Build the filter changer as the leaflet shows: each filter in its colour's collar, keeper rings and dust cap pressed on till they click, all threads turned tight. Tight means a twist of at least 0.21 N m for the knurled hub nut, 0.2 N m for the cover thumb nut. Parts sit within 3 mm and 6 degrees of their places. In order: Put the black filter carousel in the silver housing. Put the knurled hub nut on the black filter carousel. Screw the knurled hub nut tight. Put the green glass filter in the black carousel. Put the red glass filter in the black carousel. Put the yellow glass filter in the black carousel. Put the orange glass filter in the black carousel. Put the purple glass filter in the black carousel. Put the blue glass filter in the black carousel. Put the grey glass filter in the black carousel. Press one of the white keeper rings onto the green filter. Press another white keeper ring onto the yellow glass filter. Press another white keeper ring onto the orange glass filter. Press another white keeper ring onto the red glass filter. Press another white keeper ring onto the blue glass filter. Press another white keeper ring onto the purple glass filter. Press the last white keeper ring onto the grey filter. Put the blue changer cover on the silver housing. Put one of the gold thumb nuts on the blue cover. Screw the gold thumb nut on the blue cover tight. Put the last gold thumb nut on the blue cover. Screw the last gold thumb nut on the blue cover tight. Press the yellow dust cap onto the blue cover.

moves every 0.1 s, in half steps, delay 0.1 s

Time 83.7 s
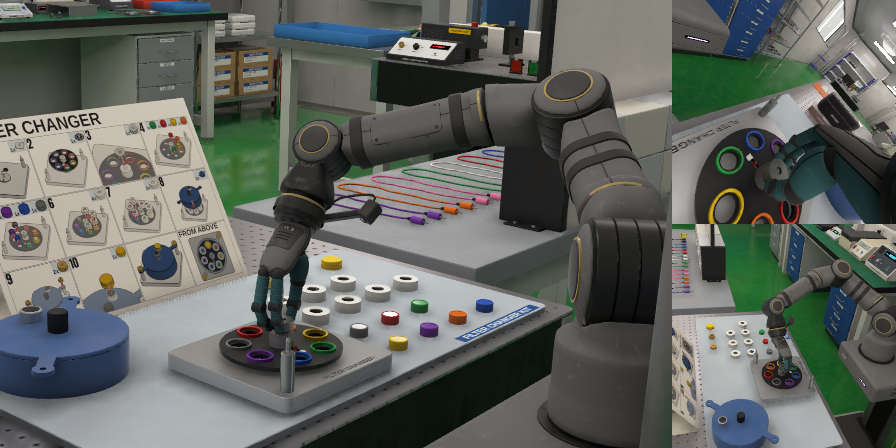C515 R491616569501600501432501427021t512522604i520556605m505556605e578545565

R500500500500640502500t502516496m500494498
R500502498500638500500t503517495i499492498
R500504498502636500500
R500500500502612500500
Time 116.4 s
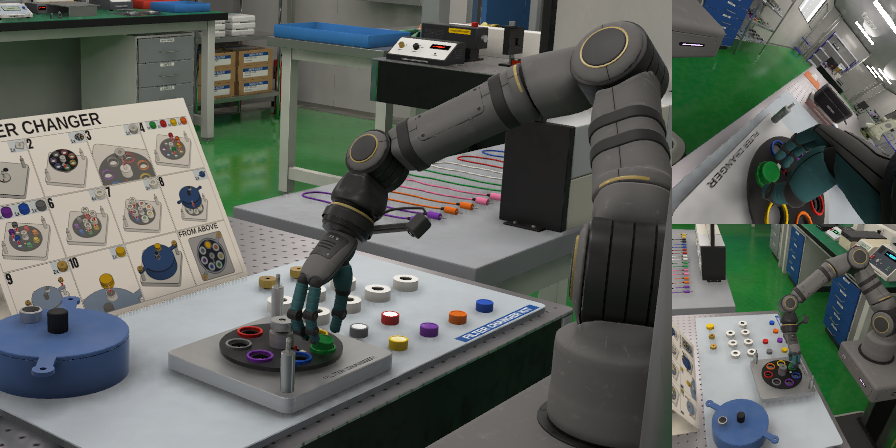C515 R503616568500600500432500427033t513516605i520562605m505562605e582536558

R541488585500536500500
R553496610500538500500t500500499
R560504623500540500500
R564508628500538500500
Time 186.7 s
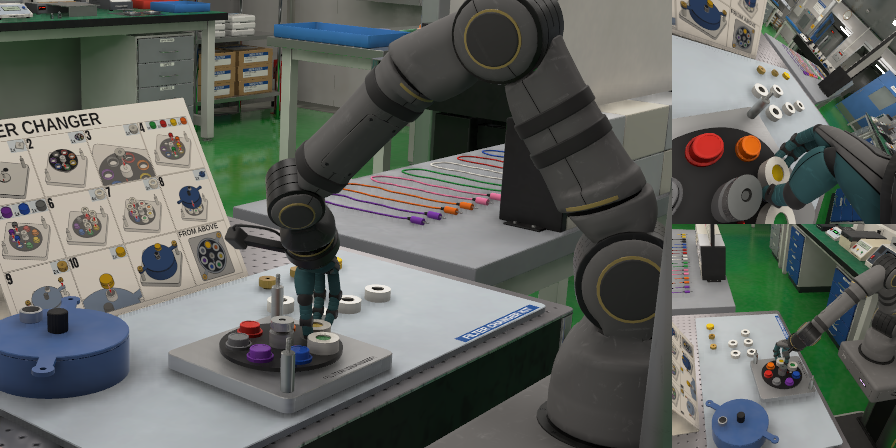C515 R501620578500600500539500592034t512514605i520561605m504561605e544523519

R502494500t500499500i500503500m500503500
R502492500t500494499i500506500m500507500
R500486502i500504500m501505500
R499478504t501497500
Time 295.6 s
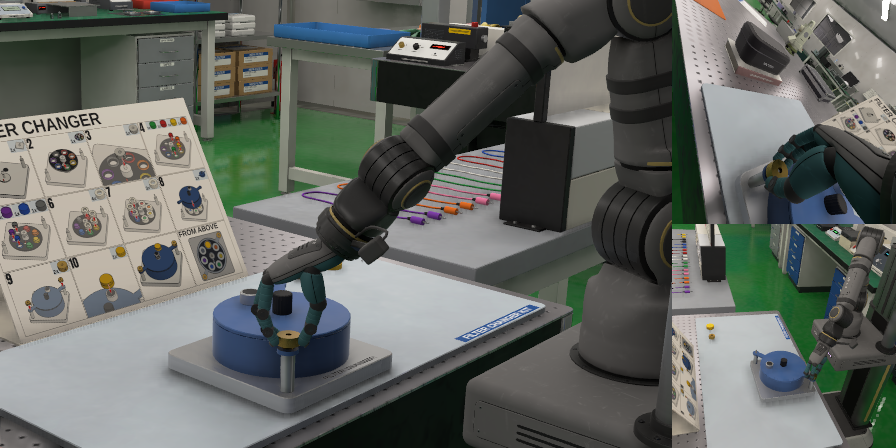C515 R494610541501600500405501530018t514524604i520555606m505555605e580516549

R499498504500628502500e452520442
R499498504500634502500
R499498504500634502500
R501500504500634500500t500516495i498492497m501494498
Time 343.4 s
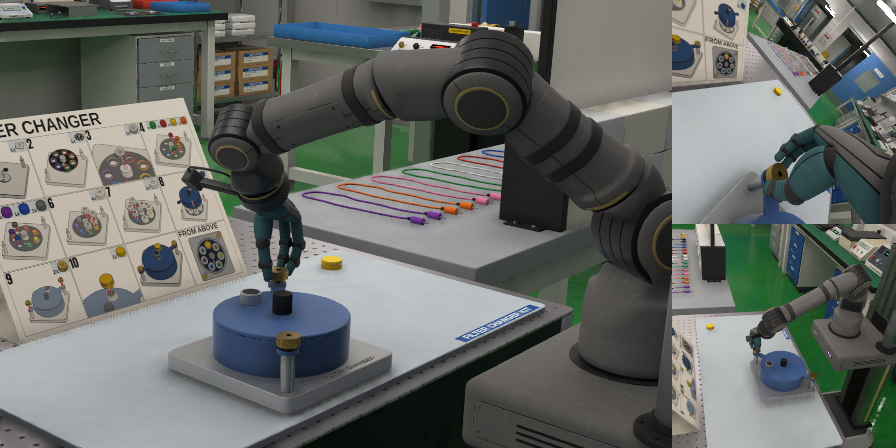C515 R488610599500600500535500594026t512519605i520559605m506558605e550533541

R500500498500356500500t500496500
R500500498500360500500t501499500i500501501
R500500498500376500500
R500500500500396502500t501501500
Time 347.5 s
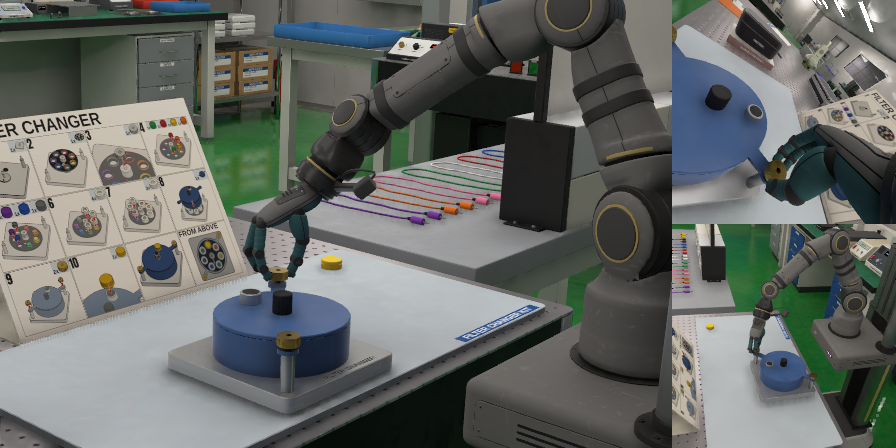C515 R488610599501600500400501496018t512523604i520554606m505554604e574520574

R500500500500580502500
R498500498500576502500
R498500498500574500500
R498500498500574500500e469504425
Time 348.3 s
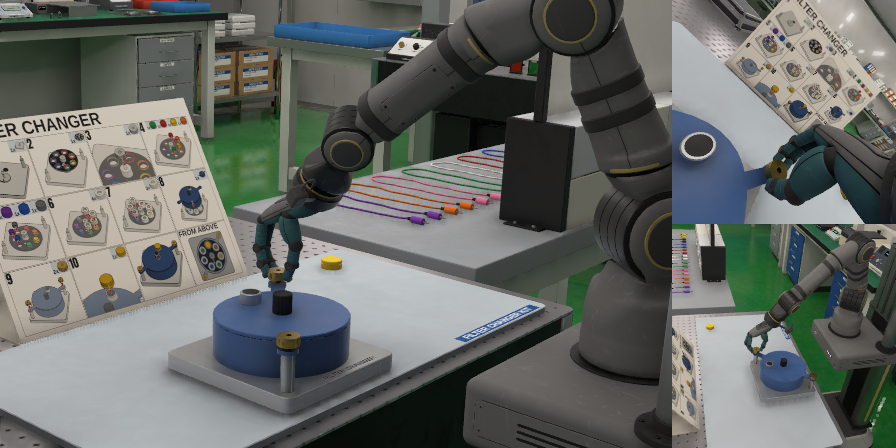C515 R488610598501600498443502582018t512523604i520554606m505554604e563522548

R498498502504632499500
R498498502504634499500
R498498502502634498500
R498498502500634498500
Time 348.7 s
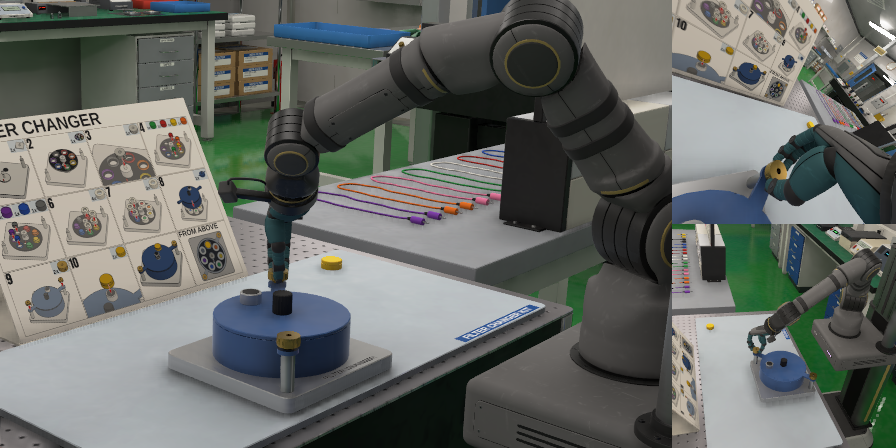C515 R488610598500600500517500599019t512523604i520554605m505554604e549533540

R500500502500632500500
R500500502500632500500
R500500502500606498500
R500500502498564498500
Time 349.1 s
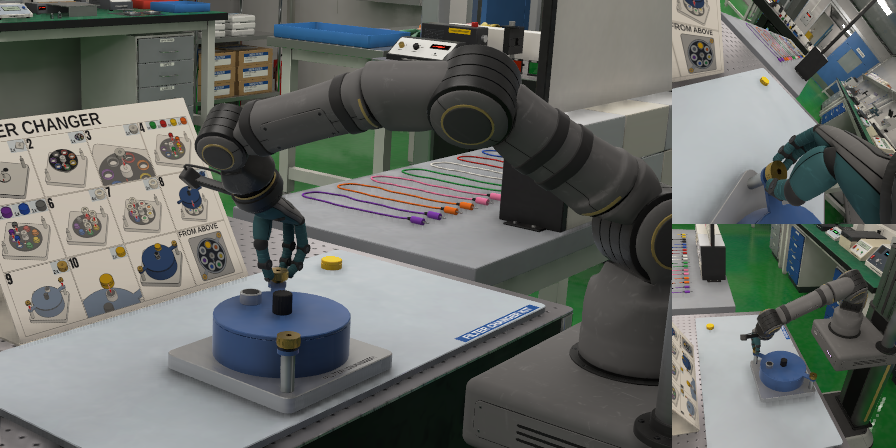C515 R488610598499600500581500559018t512523604i520554605m505554605e536548548

hold
hold
hold
R500498502500494500500t504511497i499493498m500496499
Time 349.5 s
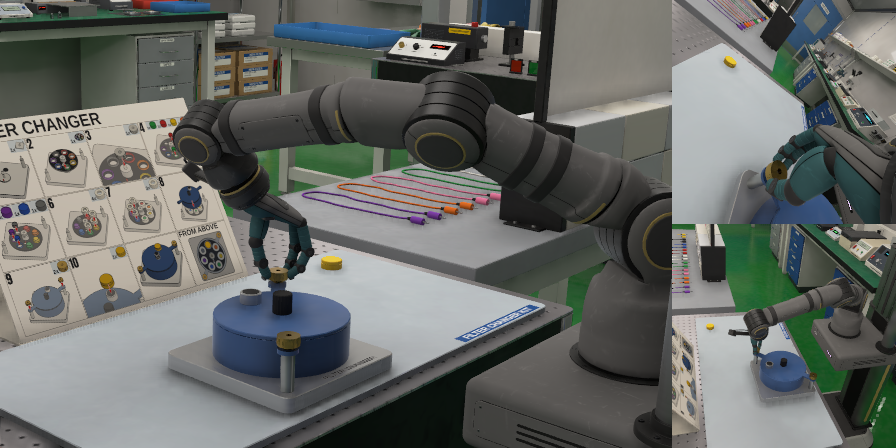C515 R488610598500600500590500543018t512523604i520554605m505555605e535551551

R500498502500482500500t501503500i500498500m500499500
R500498502500444500500t500499500i500501500m500501500
R500498502500402500500t500499500i500501500m500501500
R500498502500372500500t500498500i500502500m500502500
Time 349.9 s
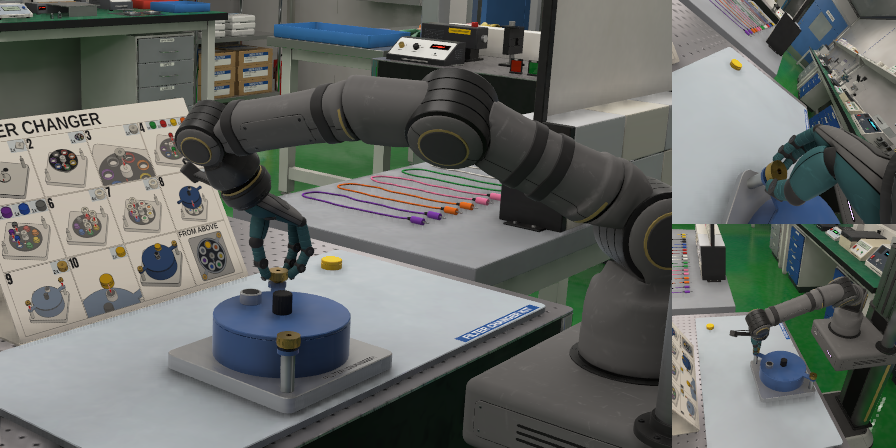C515 R488610598500600500582500558021t511521604i520555606m505556605e538546546

R502498500500360500500t500498500i500502500m500502500
R502500500500358500500t500495500i500507500m500506500
R502500498500356500500t501494500m500505500
R502500498500356500500
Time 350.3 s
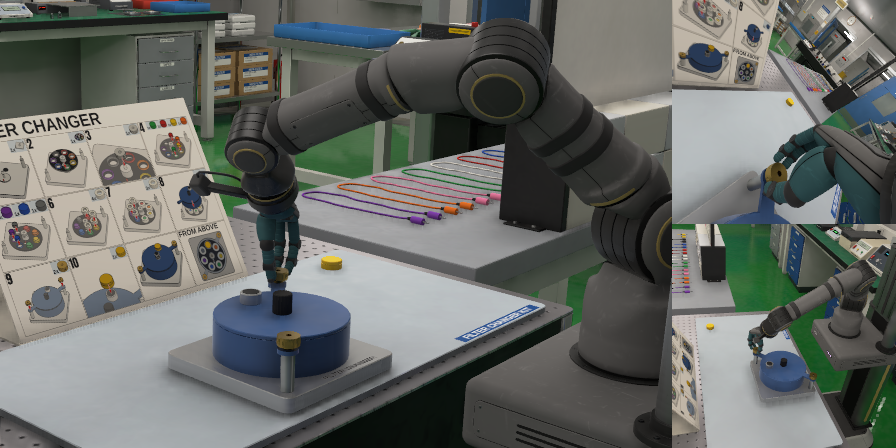C515 R488610599500600499516501599029t512518604i520559606m505560605e553530541

R501500496500360502500t501499500
R502500498500376502500
R502500500500394502500m501500500
R502498502500406502500
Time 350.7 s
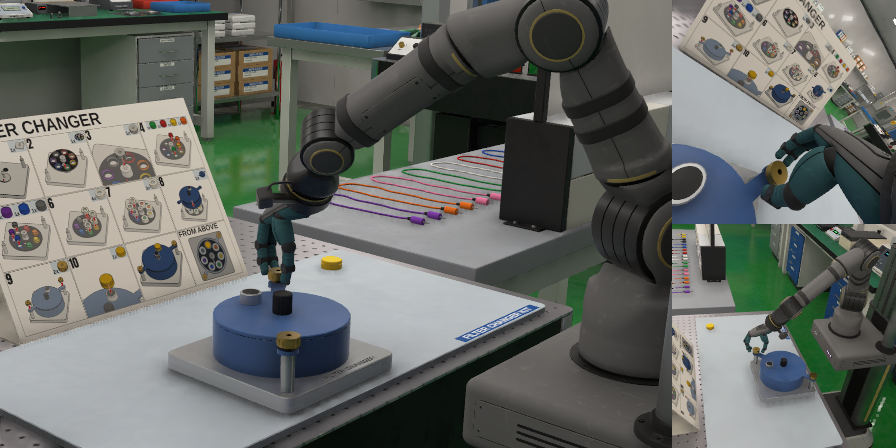C515 R488610598501600499441501581034t513516604i520562606m505562605e566520551

R500496502500414502500e539486576
R501494504502418502500
R499496504502422500500
R501498504500420500500e522506575
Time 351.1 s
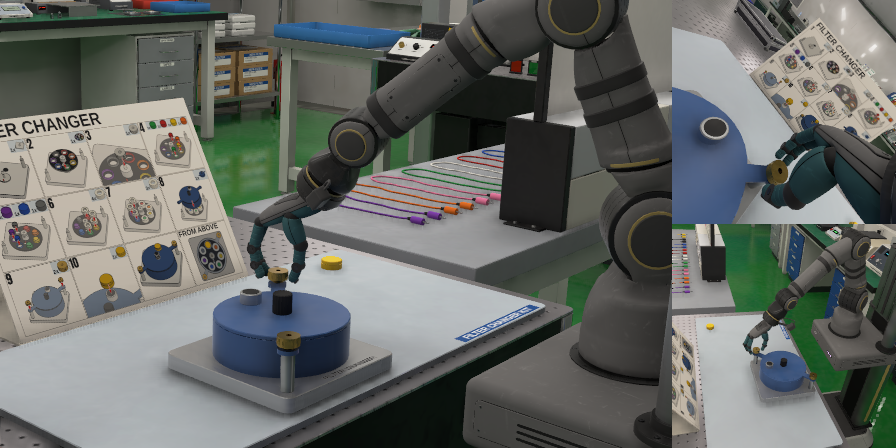C515 R488610598501600500409501542034t513516604i520562606m506562605e572519564

R500498502498404500500
R498496500498384502500
R496494501497368504500
R496494501495360503500
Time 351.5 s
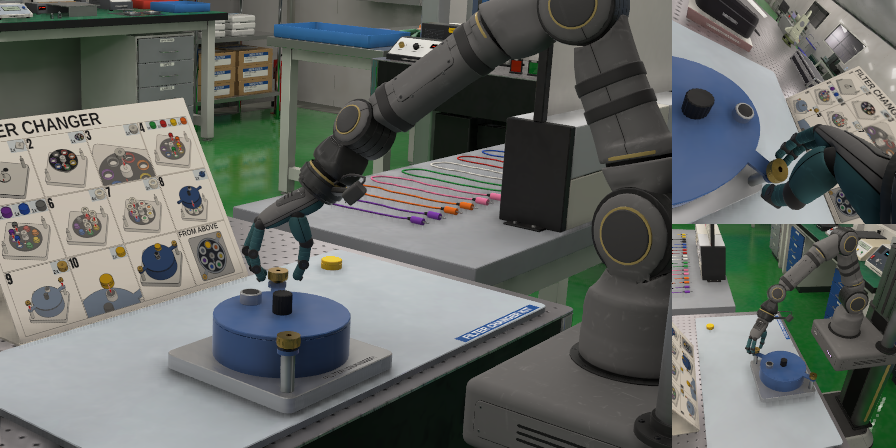C515 R488610598502600501401502486034t513516604i520562606m506562605e573522578

R498496502496358501500
R500498502496358499500
R502500502498358500500
R502500502498358500500
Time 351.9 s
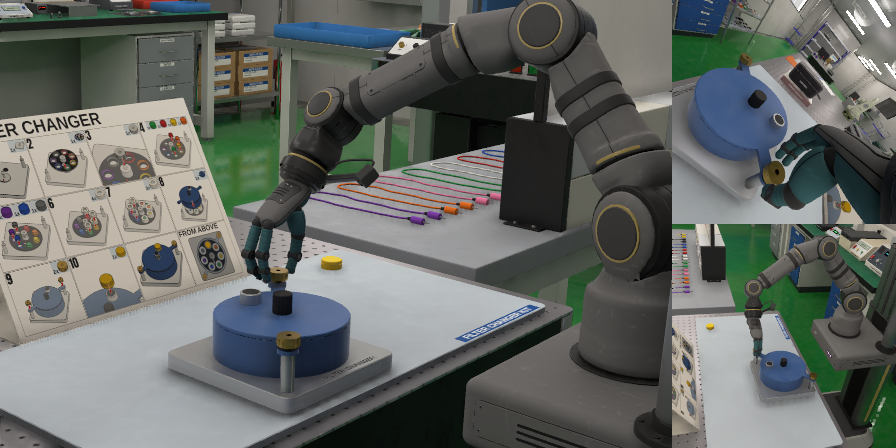C515 R487609598500600500444500417034t513516604i520562606m506562605e564535592

R504500503500358498500
R502500502500362498500t500502500i500496499m500498500
R502500500500394498500t500505500i500493499m500495500
R502500500498434498500i500494500
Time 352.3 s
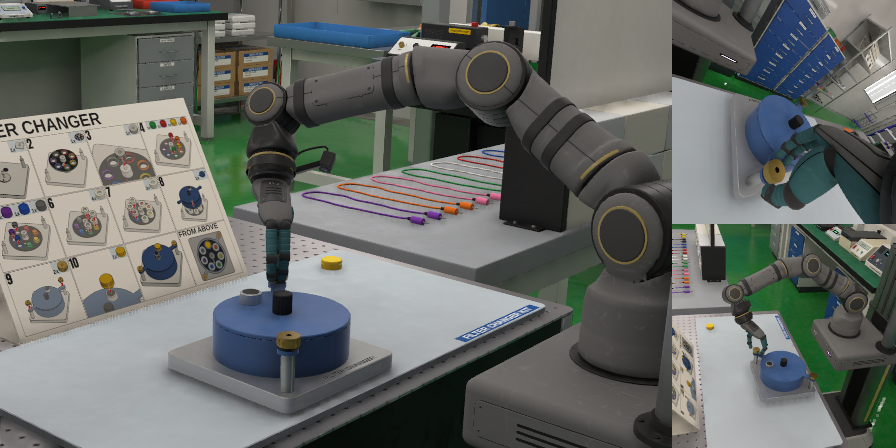C515 R488609598499600500522501403032t513517604i520561605m506561605e549552593

Rt500504500i500496500m500495500
R504500503500490498500t500504500i500501500m500495500
Rm500495500
Rt500504500m499500500
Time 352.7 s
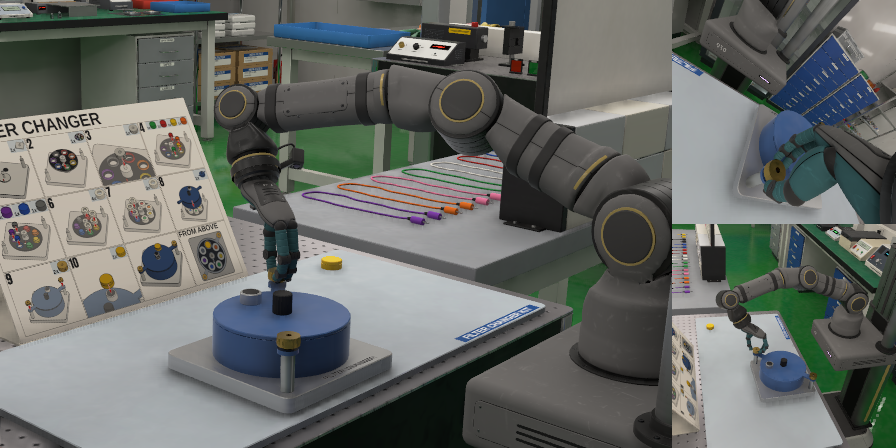C515 R488610598500600500541500409022t513522604i520558605m506556606e546555591

Rt500499500i499500500m500499499
R502500502500506500500t500505499i499497500m500496499
R500500500500540500500t501510498i499494499m500492498
R500500500500582500500t501516495i499492498m499491497
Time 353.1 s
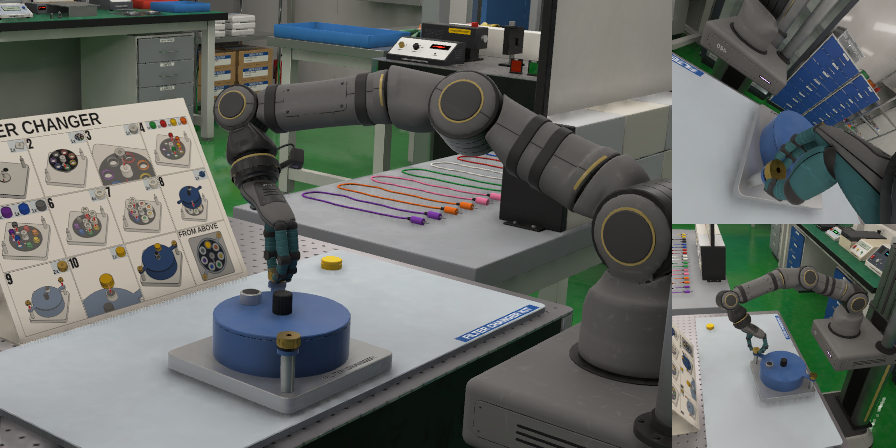C515 R488610598500600500536500407020t513523604i520557605m506555606e547554592

R502498502500616502500t501513496
R502498500500630502500t501514495
R502498500500632502500t501514496
R500498500500634500500e577406459
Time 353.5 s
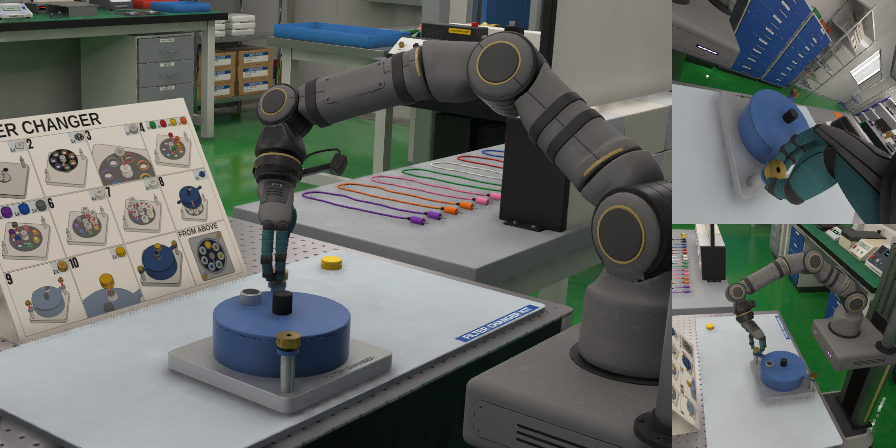C515 R488610598500600500467500406019t513524604i519556605m505554605e561539594

R500498500498632500500
R500498500500632502500
R500500500500632502500
R500500500502630502500
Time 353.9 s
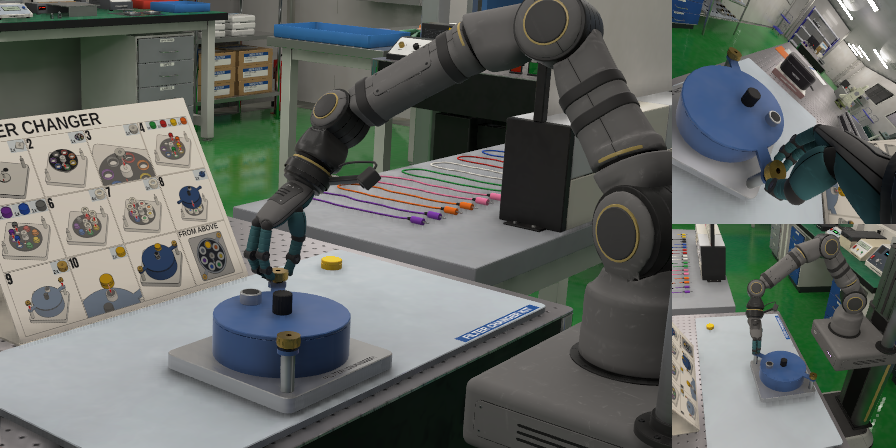C515 R488610598501600500410500456019t512523604i519555605m505554605e572525583

R500500502500616500500
R500498502500598500500
R500500502500584500500
R500498500502578500500t502512496i500496499m500494498
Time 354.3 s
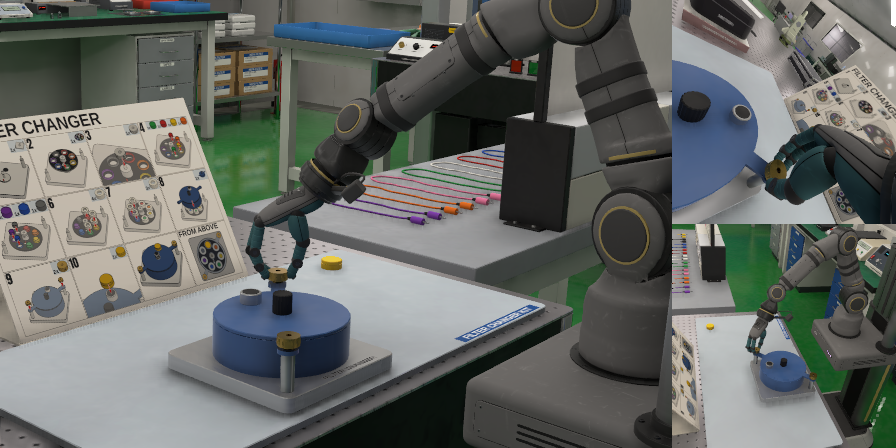C515 R488610598501600499402501518018t512524604i519556605m505554605e573519570

R498498500500576500500t501510497i500497499m501496498
R498500500500574502500t501511497i500496499m500495498e475500426
R498500500500576502500t501514496i499494499m500493497
R498500500500590500500t502515496m500492497e461516424
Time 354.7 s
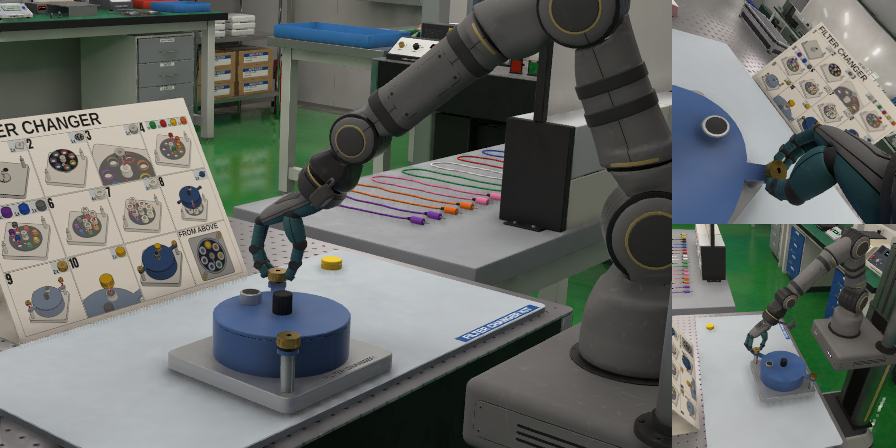C515 R488610598500600499419501558019t512524604i520556605m505555605e569519557

R498500502502606498500t503515496i499493499m500491497
R497498504502622498500i499493498
R497498504504630499500
R498498502502634498500
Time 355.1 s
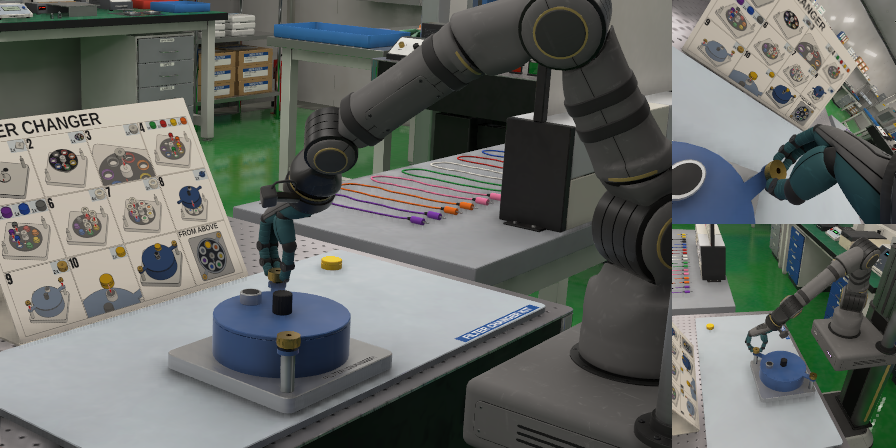C515 R488610598500600499472501596019t512523604i520555605m505554605e560524544

R498500502502634498500
R498500502500634498500
R500500502500634498500t504517495i499496499m500493497
R500500502498634500500
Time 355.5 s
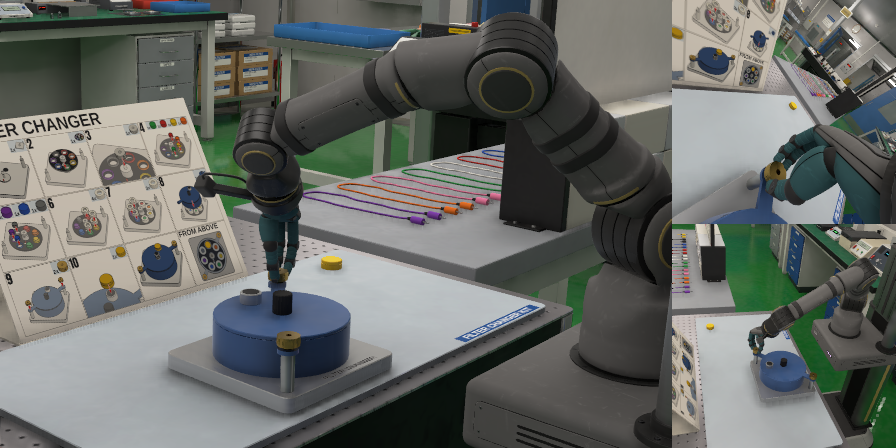C515 R488610598499600500548500588019t511523604i520554605m505554605e545538541

R500500502498630500500
R500502502498598500500
R500502502498556498500
Rt506516495i499494498m499490496
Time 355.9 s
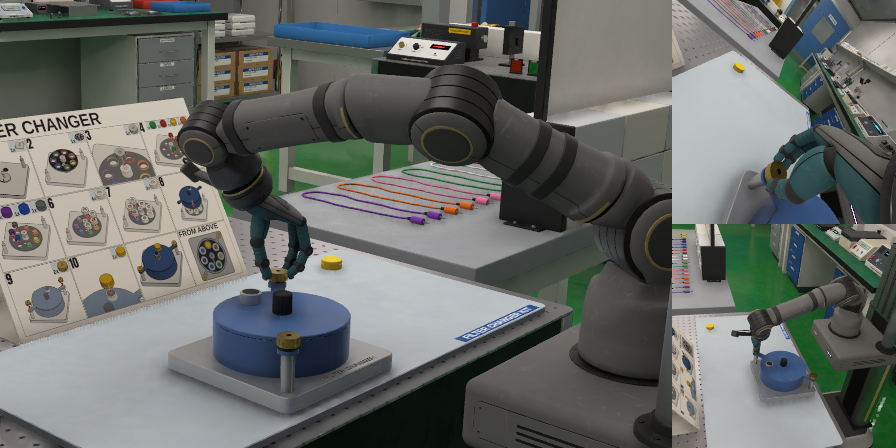C515 R488610598500600501590500544019t511524604i520555605m506555606e535550550

hold
R502500502496500499500
hold
hold
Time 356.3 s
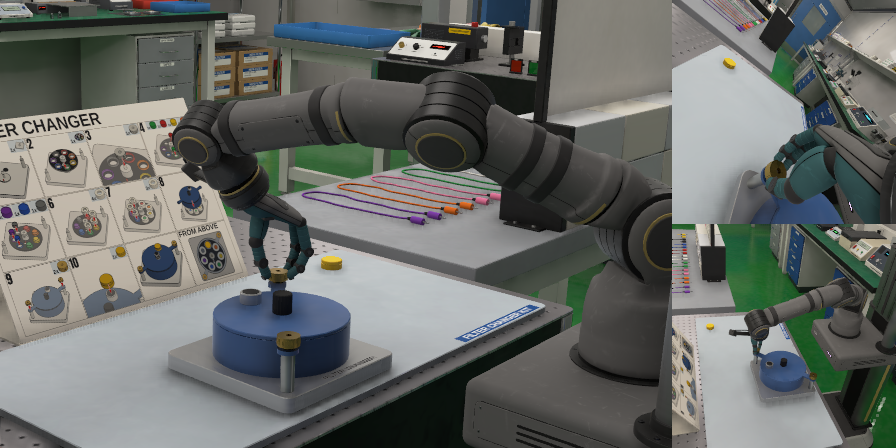C515 R488610598500600501590500543018t513524604i519555605m505554605e535551550

R499500504498494500500t503513496i499494499m500492497
R499500504498482500500t501506499i500498500m500497499
R499500504498444500500t500499500i500501500m500501500
R501500504498402500500m500501500
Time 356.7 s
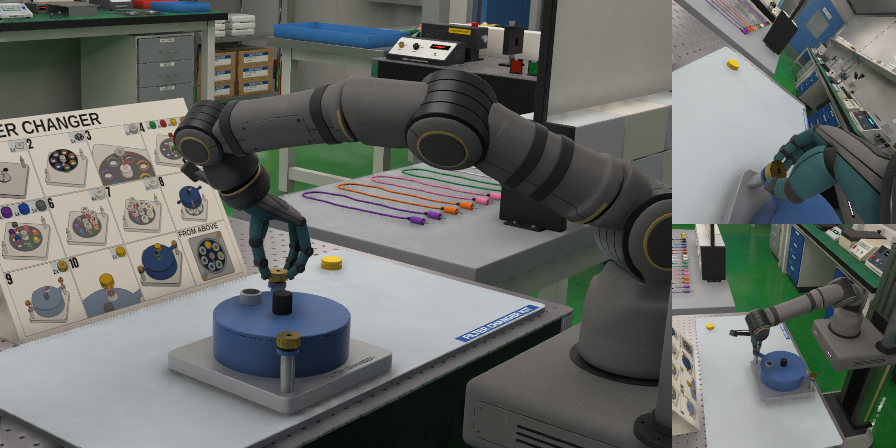C515 R488610598500600501586500551020t513523604i520556605m504555606e536549548

R502500502498370500500t500498500i500502500m500502500
R502502500498360498500t500498500i500503500m500501500
R502502498500358498500t500496500i500505500m500505500
R502504498500358498500t499495500m501506500
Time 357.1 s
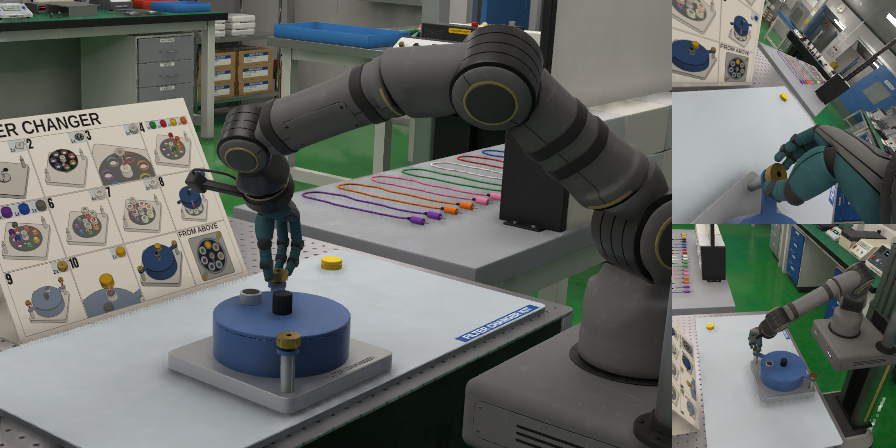C515 R488610599500600500526500597026t513519605i519559605m504558606e549533540

R502502498500356500500t499495499
R502504498498360500500
R502502498498374500500t500499500
R502500500500394500500t500501500i501501500
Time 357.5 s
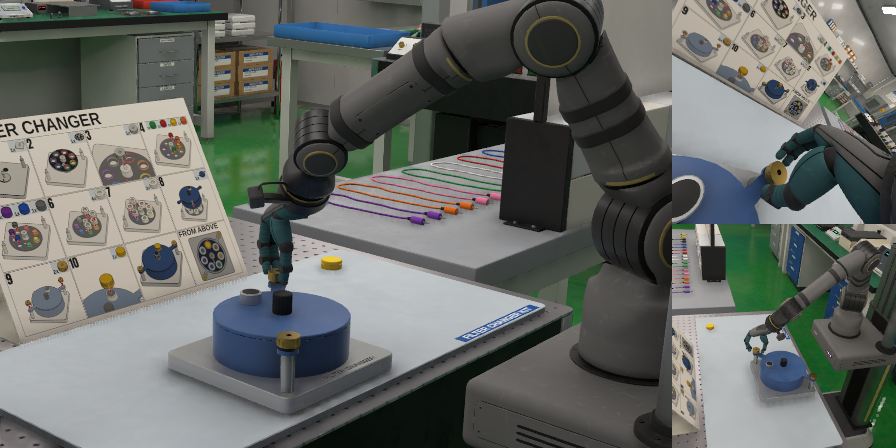C515 R488610598501600499447501585035t512515604i519562605m505563606e564522548

R500498500500408500500
R500498502500416502500
R501498504500420500500e534492582
R501496506500424502500
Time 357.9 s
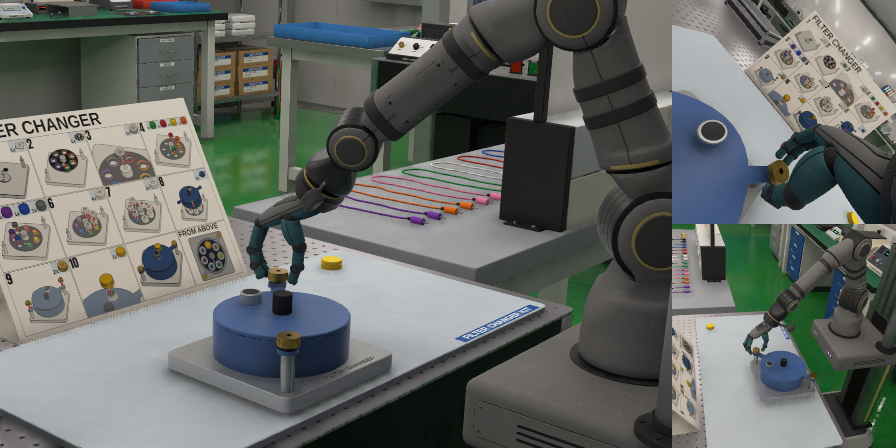C515 R488611598501600500412501548034t513516604i520562605m505563606e571519561

R500496502500422500500e521506573
R498498502498406500500
R496498501498386502500
R496496501496370501500
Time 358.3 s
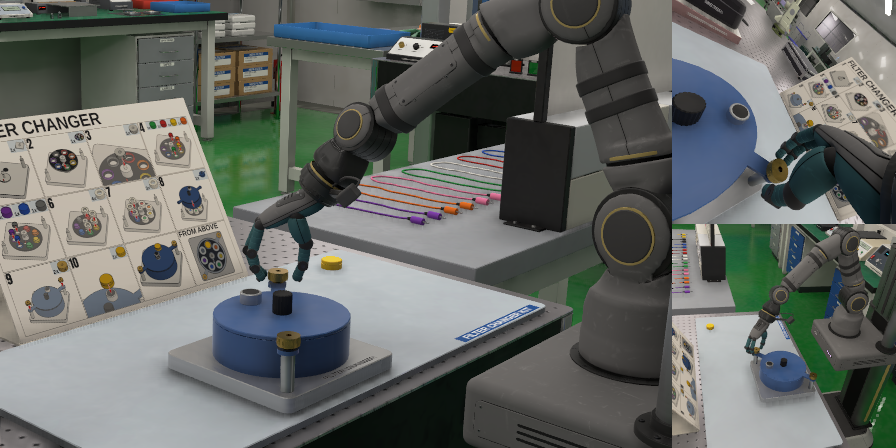C515 R488611598502600501400502497034t513516604i520562605m505563606e573521574

R498494502495362503500
R498494502496358501500
R500498502496356501500
R499498504496356499500
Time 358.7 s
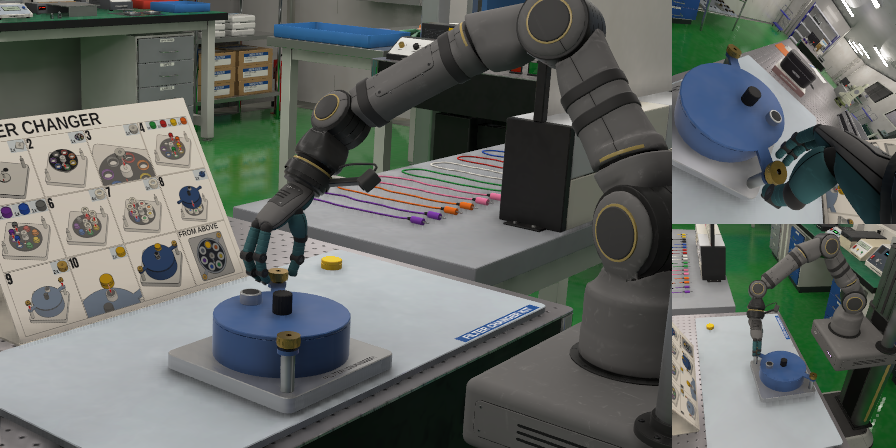C515 R488610598501600501434501425034t513516604i520562605m505563606e568531590

R502500502496358499500
R502498502498358500500
R502500502498362500500i500499500m500497499
R502498502498392498500t500504500i500496500m500494499
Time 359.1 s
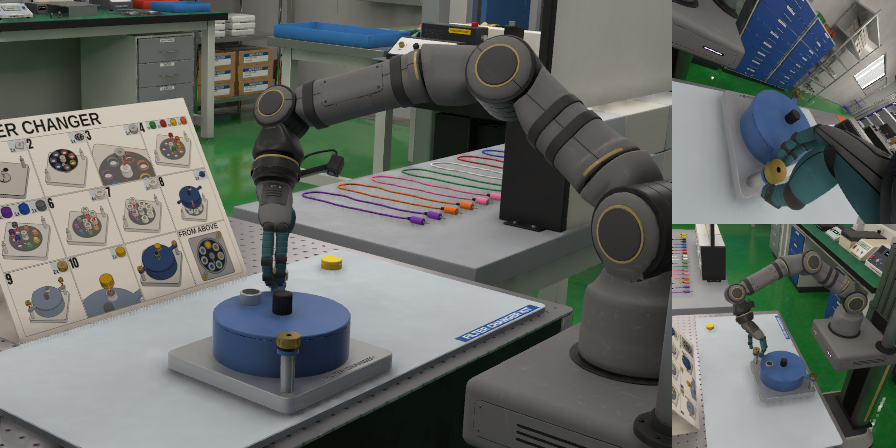C515 R488610598499600501511501401034t513516604i520562605m505562606e553549595

R502500502498432498500
R504498501498468498500t500504500i500495500m500495500
Rt500504500i500496500m500496500
Ri500496500m500496500
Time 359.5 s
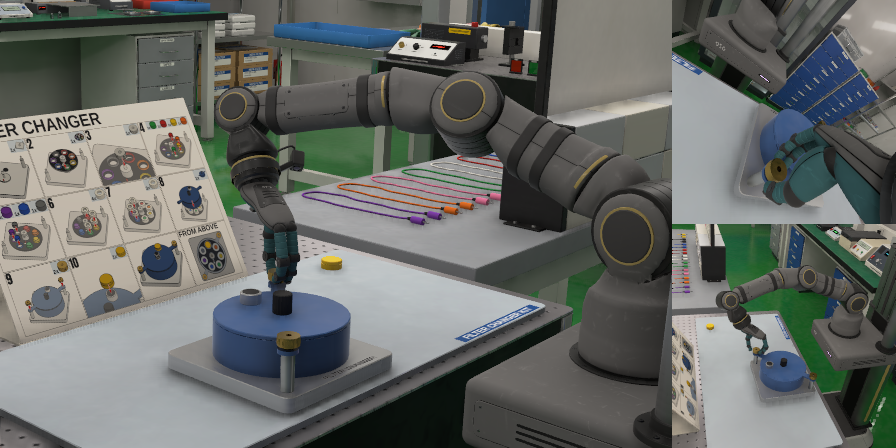C515 R488610598500600500541500409024t513520604i520557605m505556605e546556592

Rt500503500i500495500m500501500
Rt500503500i499500500m500501500
R502498502500504500500i499498499m500498499
R500500502500536500500t501508498i499496498m500494498
R500500502500578502500t501508498i499494499
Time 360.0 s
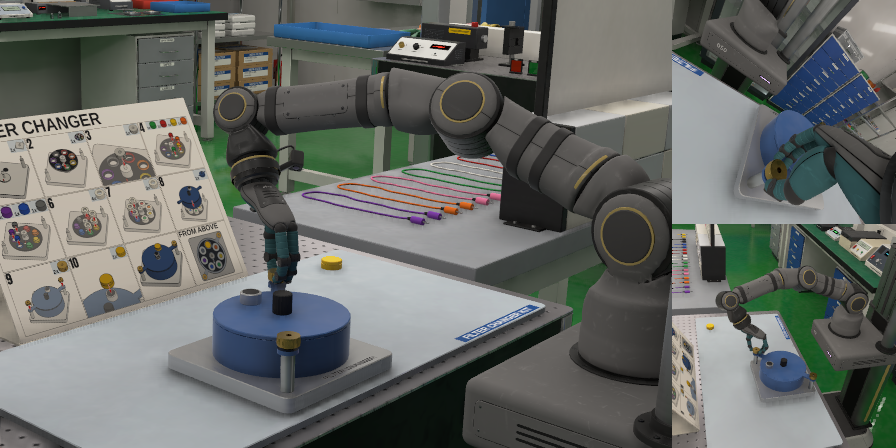C515 R488610598501600500537500407021t513522604i520556605m505555605e547555593

R502498502500614502500t501510498i499494499e582412519
R502498502500628502500t501511497m500494498
R502498502500634500500t501512496i499493498
R502498502500634500500t502514496i499492498m499493498
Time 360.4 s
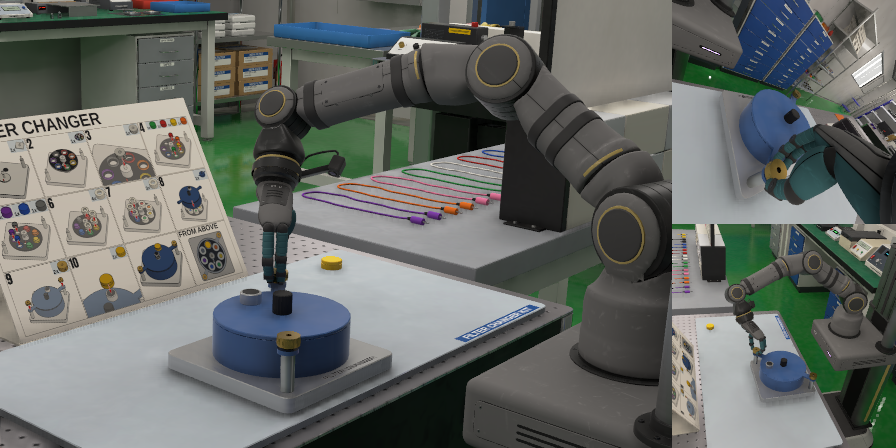C515 R488610598500600500470500405019t512523604i520555605m506554605e561540594

R502498500500634500500
R502498500500632502500i499493498
R502500500500632502500
R502500500500632502500
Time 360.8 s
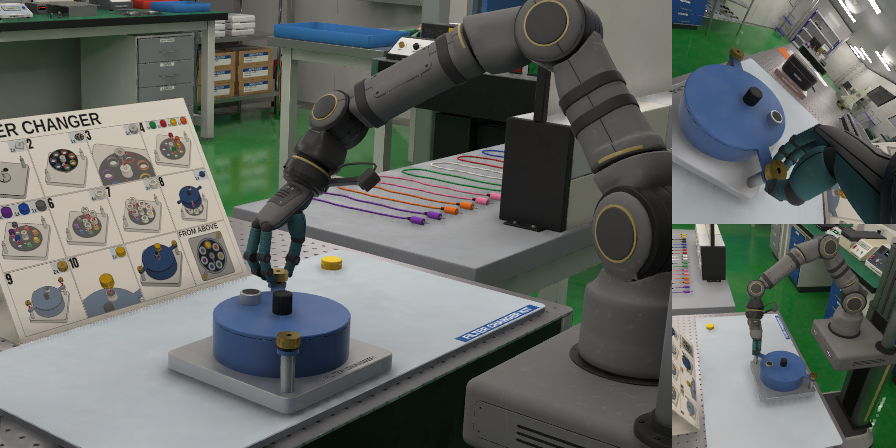C515 R488610598500600500411500454019t512523604i520555605m505554605e572526584

R502500500500618500500
R500500500500602500500
R500500500500588500500
R500500500500580500500
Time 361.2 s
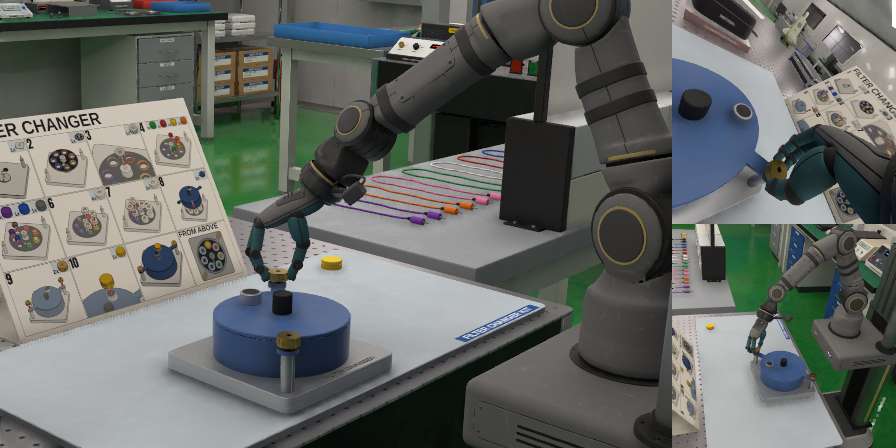C515 R488611599501600499402501518018t512523604i520555605m505554605e573520570

R498498498500576500500
R498500498500574500500e472498423
R498500498502578500500
R498500500502592498500e456516419
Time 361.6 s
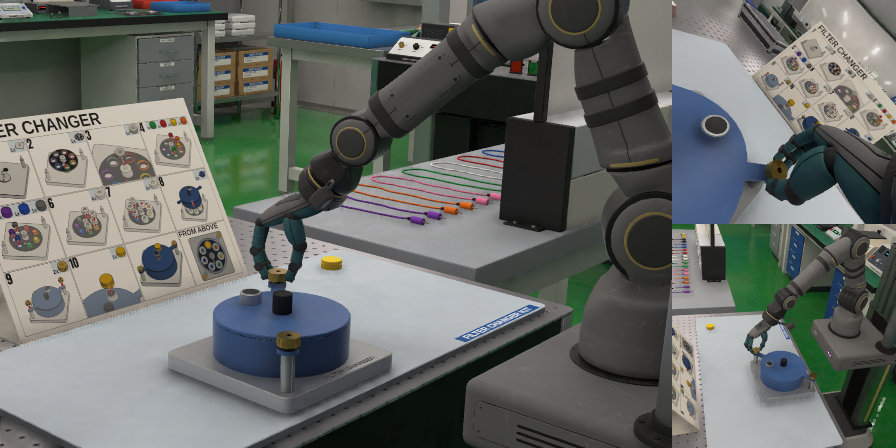C515 R488611598500600498419501559018t511524604i520555605m504554605e569519558

R498500500502608498500
R498498502503622496500
R496498501505630497500
R496498501505632497500
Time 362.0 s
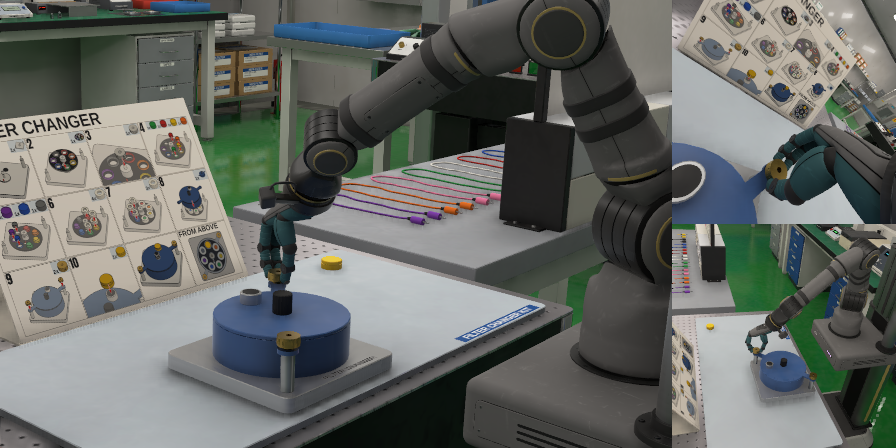C515 R488611598500600498474502596018t511523604i520555605m504554605e559524544

R498498502504634499500
R498498502502634498500t504515496
R498498502500634498500
R498498502500632498500
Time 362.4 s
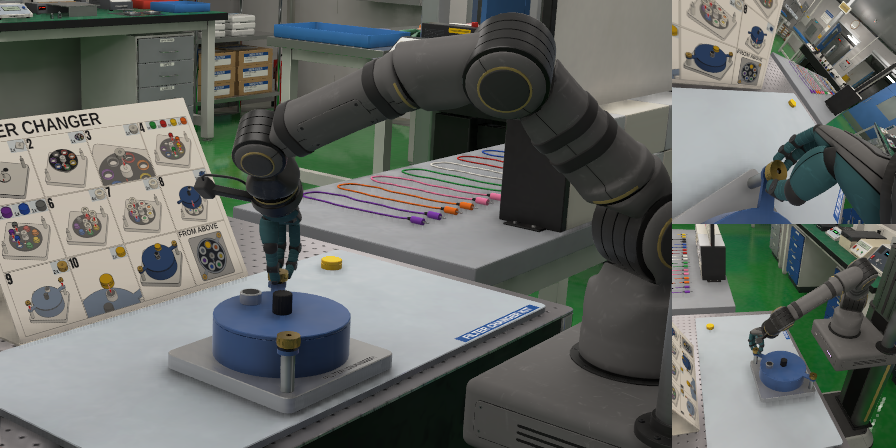C515 R488611598499600500550501586019t511523604i520554605m504554605e545538542

R498500502500626498500
R498500502500592498500
R500500502498550498500t506515495
R500498502
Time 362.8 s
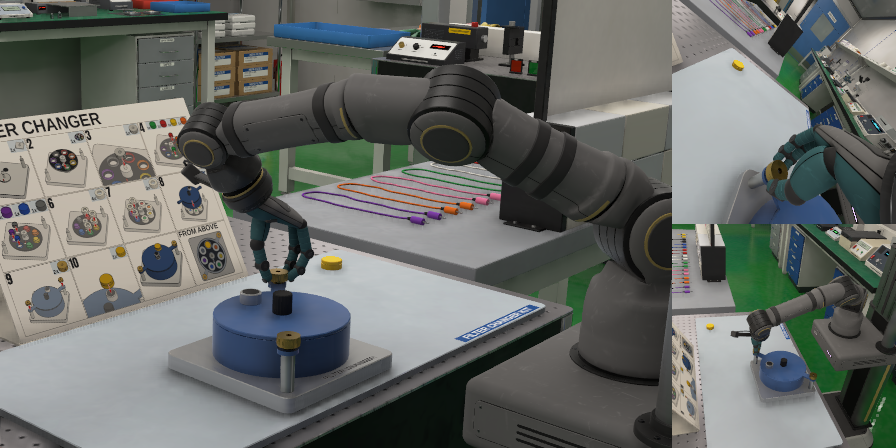C515 R488611598500600500590500544019t510523604i520555605m504554605e535550550

hold
hold
R499498504500494498500t504511497i499494498m500494498
R499498504500482498500t502504499i500498499m500498499
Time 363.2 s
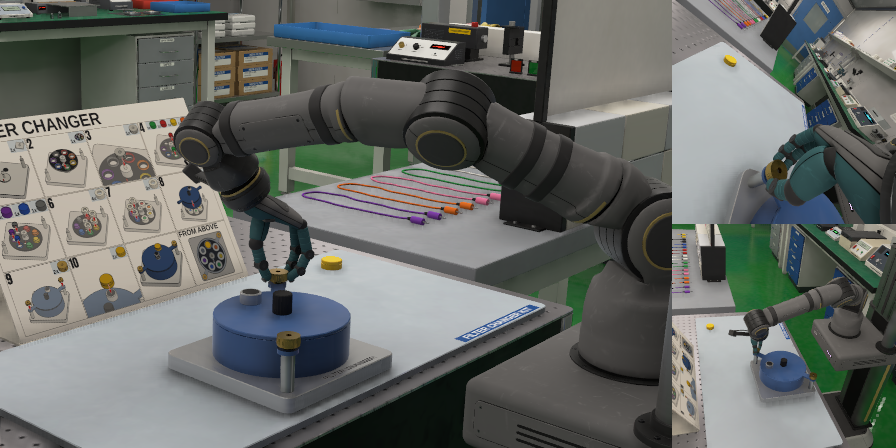C515 R488611598500600500590500543019t511523604i520555605m504554605e535550551

R499498504500442500500t500499500i500501500m500501500
R500498502500402500500t500499500
R500498500500370500500t500499500i500503500m500502500
R500498498502360498500t500499500i500503500m500502500
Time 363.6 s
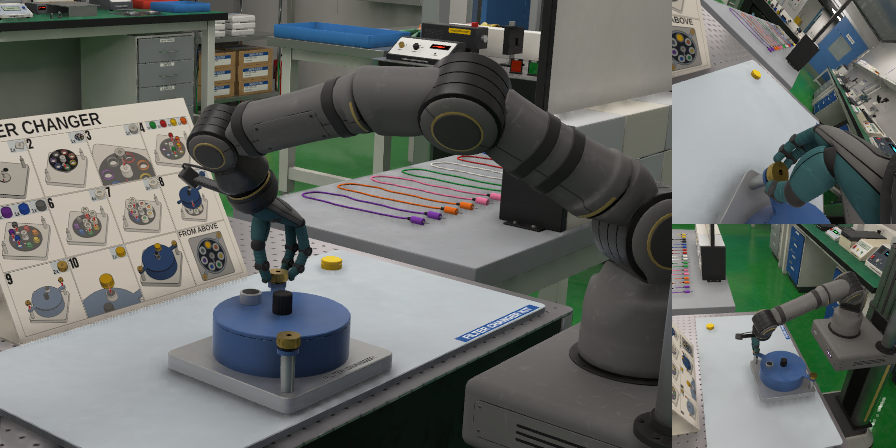C515 R488611599499600499563501578023t512521604i520556605m504556605e541541543

R500498500502356498500t500496500i500506500m500506500
R500498500502356500500t500495500
R500500498500356500500t501495500m501504500
R501500496500360500500t501498500m501502500
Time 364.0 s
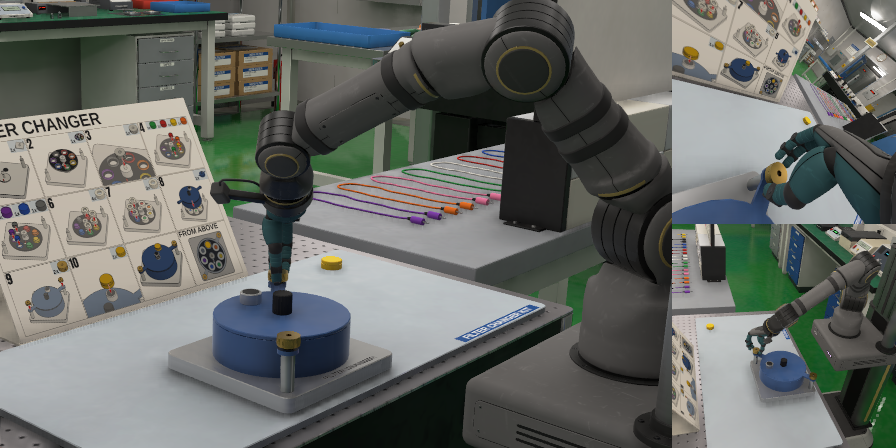C515 R488611599500600499484501599033t512516604i520562605m504562605e557526543

R500500498500376500500
R500498500500392500500
R500496502500406502500
R499496504502414502500
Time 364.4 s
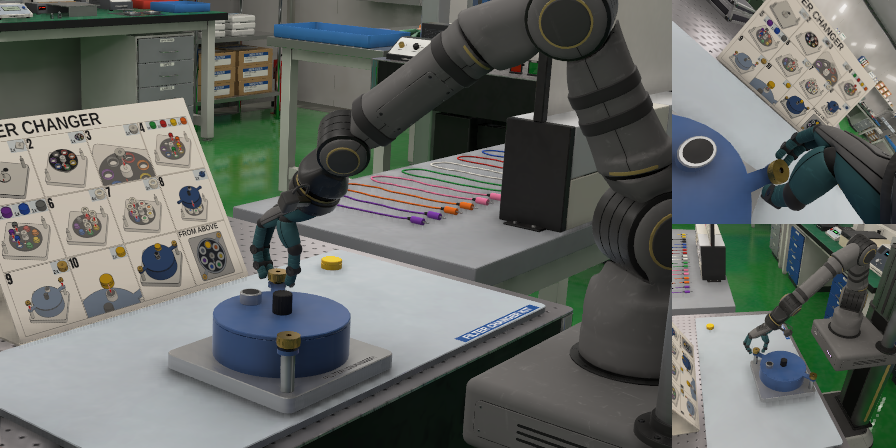C515 R488611598501600499426502567034t512516604i520562605m505562605e567519555

R501494506502420502500e535494576
R501496506502424500500
R500496502500422500500
R498498502498406500500
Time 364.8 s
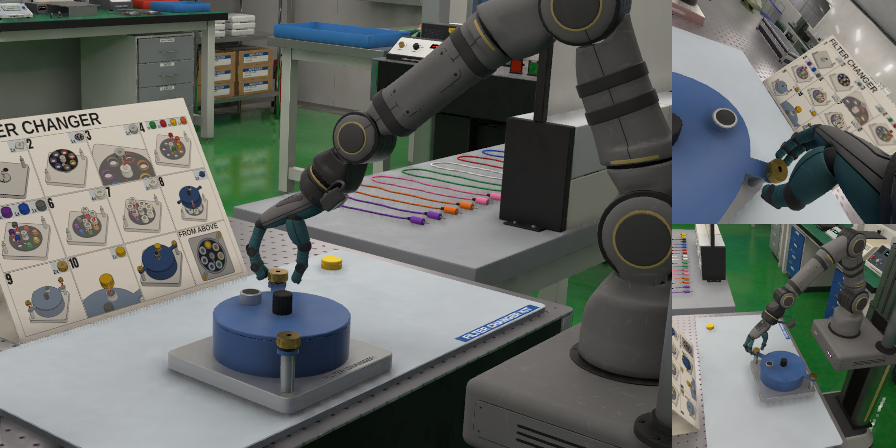C515 R489611598501600501404501527034t512516604i520562605m505562605e573519567

R496496501498388502500
R496496501496370501500e493544604
R496494501495360503500
R496496501496356501500
